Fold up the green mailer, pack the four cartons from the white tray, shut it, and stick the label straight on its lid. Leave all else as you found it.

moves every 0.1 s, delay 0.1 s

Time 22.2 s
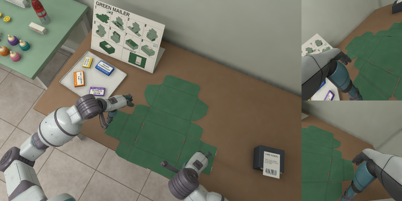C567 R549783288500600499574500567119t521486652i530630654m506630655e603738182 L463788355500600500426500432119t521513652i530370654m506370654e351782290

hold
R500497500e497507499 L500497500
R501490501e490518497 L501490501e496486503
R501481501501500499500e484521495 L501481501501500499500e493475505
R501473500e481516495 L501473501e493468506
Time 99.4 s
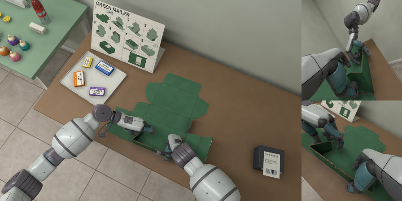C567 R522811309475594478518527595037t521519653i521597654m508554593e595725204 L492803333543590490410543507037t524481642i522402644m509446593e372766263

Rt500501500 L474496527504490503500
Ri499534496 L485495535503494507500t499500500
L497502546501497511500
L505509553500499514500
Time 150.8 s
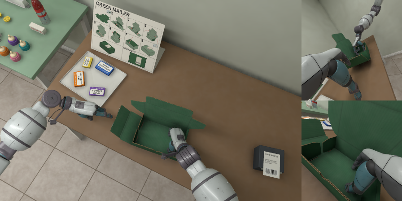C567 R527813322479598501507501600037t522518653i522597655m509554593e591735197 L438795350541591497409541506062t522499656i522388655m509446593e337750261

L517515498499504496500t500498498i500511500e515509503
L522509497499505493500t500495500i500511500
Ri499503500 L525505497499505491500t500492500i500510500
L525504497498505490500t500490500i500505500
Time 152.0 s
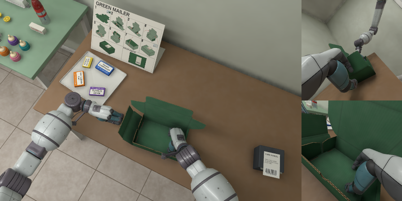C567 R527813322479598500507501600037t522519653i522597655m509554593e591736198 L464795344570569482433572518011t522467651i524425651m509446589e363763264

L524496493498501497500i496475503m500500503
L524497494499501497500i498485500m500499501
L524499494i499492500
L524500493499500498500
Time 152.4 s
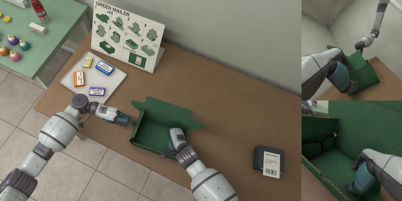C567 R527813322479598500507501600037t522519653i521598654m509554593e591736198 L475793340573564478438577518035t521478653i520398655m509446593e369765264

L525500494i500501500
L526501494499500498500i500503500
L518501497i500505500
Rt501501501 Li501505500
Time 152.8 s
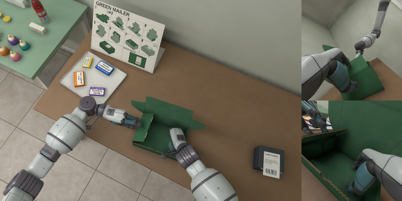C567 R527813322479598500507501600037t522519653i521598654m509554593e591736198 L484792338575562478440578517035t521478653i521399655m509445593e375767263

Ri500503501 Li501505500
Li501505500
Li501506500
Li500506500
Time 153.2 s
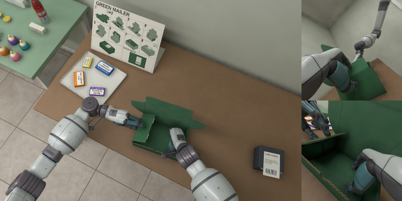C567 R527813322479598500507501600037t522519654i521597655m509554593e591735198 L485792337575562478440578517034t521478653i521403655m509445593e375767263

hold
Li500505500
Li500504500
L503503501501500506500t500497500i501505500
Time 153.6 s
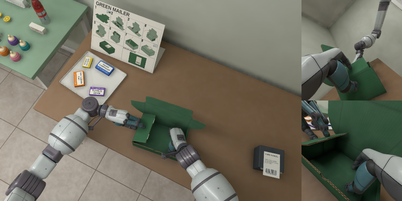C567 R527813322479598500507501600037t522519654i521597655m509554593e591736198 L485792337575562478440578517032t521478653i521406655m509445593e375767263

L506505500504500513500t500496500i501506500e486490509
Rt501500500 L508505500506500518500t500496500i501507500
L507506500506500520500t500496500i501506500
L507506499505500520500t500496500i500502499
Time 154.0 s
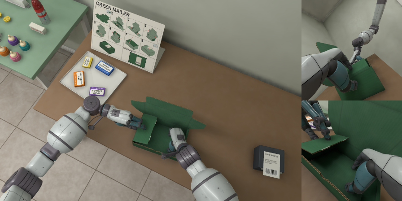C567 R527813322479598500507501600037t522519654i522597655m509554593e591736198 L487794337563575482428566521026t521474653i522410655m509445593e369763267

L507506499505500520500
L507507499506501519500t500496500
Ri499504500 L507507499506501519500t501496499i501507499m500500499
L507507500506500519500m500500497
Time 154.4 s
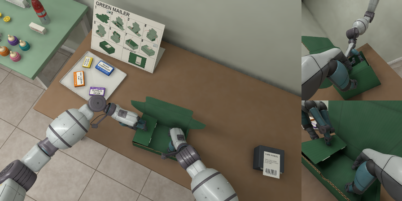C567 R527813322479598501507501600037t522519653i521597655m509554593e591736198 L488797337540591488413542525022t521471653i522411654m509445593e367756274

Rt501500500 L507508499505500519500
L506508499505501519500t500497500i500503500m500500497
L506508499505501519500
Ri500504500 L504506500504500514500t500496500
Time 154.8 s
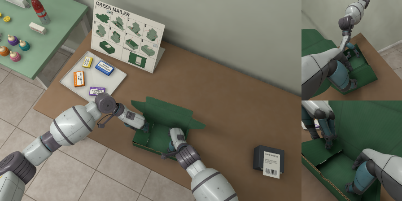C567 R527813322479598501507501600037t522518653i521597655m509554593e591736198 L488799336515599495405515527018t522470653i523417654m509445589e370750282

L502504501t500495499i500502500
L499503502t501493499i500503500m500500499
Lt501492499i500504500
L499502502t501492499i501506499m500500498
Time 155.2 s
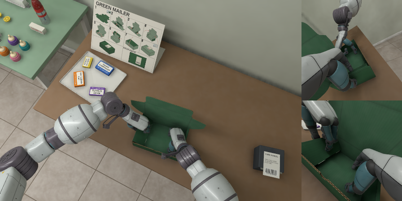C567 R527813322479598500507501600037t522519653i522598654m509554593e591736198 L488800337506600498404506527016t521468653i523418654m509445588e370749283

Rt500500501 L499502502t501492499i501508499
Rt500500501 Lt501491498i501509498
L499502502t501490498i501509498m500500499
Lt501489497i501509498m500500499
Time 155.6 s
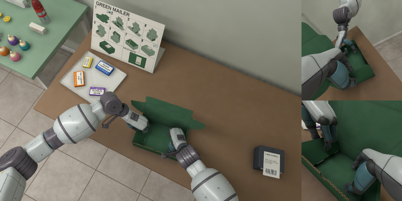C567 R527813322479598500507502600037t522519654i522597654m509554593e591735198 L487800337506600498404506527010t522465652i524422654m509445587e370749283

Rt500499500 L499502502t501488497m500500498
Lt501488497i501508498
Ri499504501 L499502502t501487497i501510497
Lt502487497i502511497m500500499
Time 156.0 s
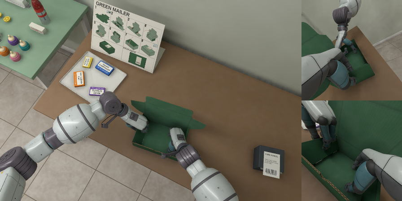C567 R527813322479598500507501600037t522518653i522597654m509554593e591736198 L486800337506600498404506527006t522462652i524424654m509445585e369749283

L499502502t502486496i502512496
L499502502t502486496i502514496m500500498
L498502502t502485496i502515496
Lt502484496i503516495
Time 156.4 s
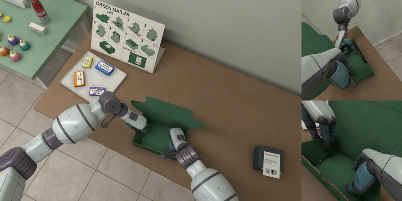C567 R527813322479598501507501600037t522518653i521597655m509554593e591736198 L486800337506600498404506527005t522460652i524424654m509445583e369749283

Ri499505500 Lt502483495i503518494m500500499
Lt502483495i503521493
Lt502482494i503522492m500499499
Lt503481494i504523492m500499499
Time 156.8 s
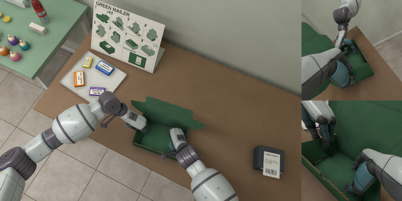C567 R527813322479598501507501600037t522518653i521597655m509554593e591736198 L486800337506600498404507527003t522458652i524424654m509445582e369749282

hold
L500504501499500499500t503479493i504524491m500500499
L499508501498500496500
L499511501497500492500t503478492i504525490m500500498
